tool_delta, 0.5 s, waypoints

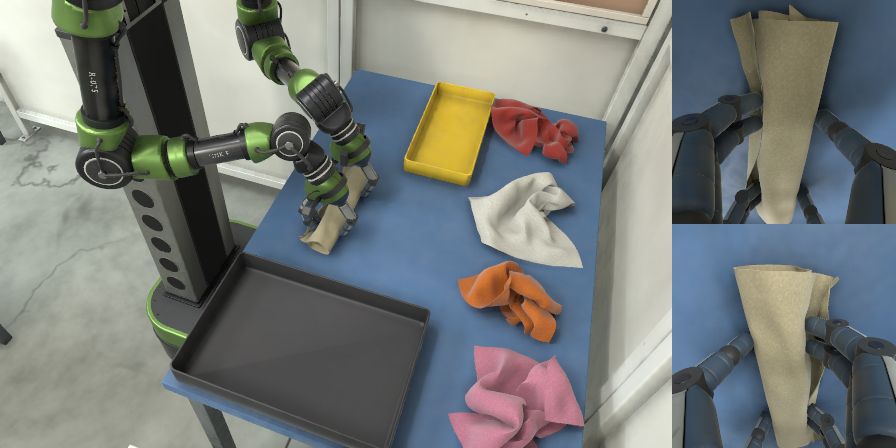R -18 874 755, 0 100 0, -92 0 39, 46, tips 0 -37 146, 12 26 147, -12 26 147. L 31 874 870, 0 100 0, 92 0 -40, 47, tips 0 37 146, 12 -27 147, -12 -27 147. Base. Camera 892, 0 75 66, 100 0 0

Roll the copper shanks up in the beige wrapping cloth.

R500500500500500500485t500499501i500492500m500492499 L500501500500500500485t500501499i500508501m500505499 B500500500
